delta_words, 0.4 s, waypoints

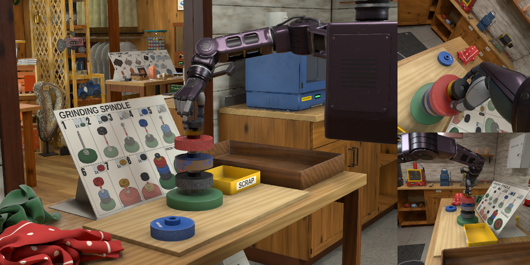R -18 239 1524, 1 100 1, -54 1 -84, 37, tips 13 6 104, 13 73 105, 5 37 61, -8 34 54, -18 33 47. Base. Camera 1325, 0 17 99, 100 2 0

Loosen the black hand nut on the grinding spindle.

R up 1 near 1 cw 45 close 1t500500500i500501500m500500501r500500502l500500501 B500500500
